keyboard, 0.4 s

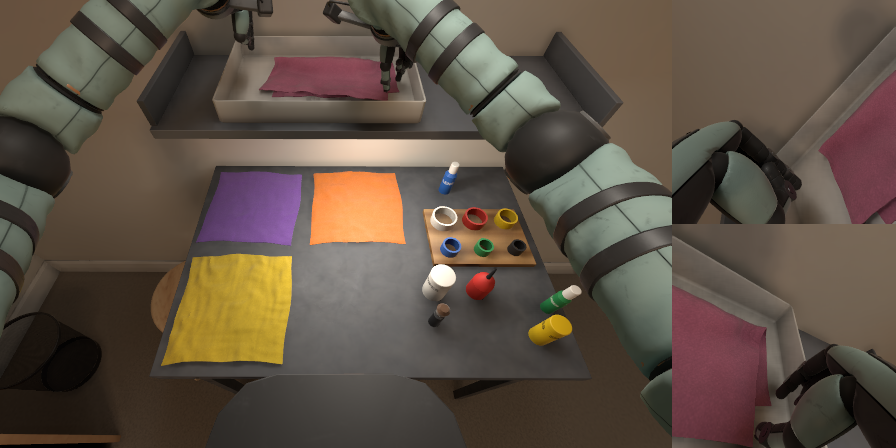R 105 315 539, 0 100 0, 62 0 78, 16, tips 13 19 104, 13 59 105, 5 37 62. L -152 265 566, 0 98 20, -1 20 -98, 0, tips 18 -37 67, 15 -41 105, 5 -36 63. Base. Head 0 52. Camera 691, 0 82 57, 100 0 0

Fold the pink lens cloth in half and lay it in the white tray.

R> f4
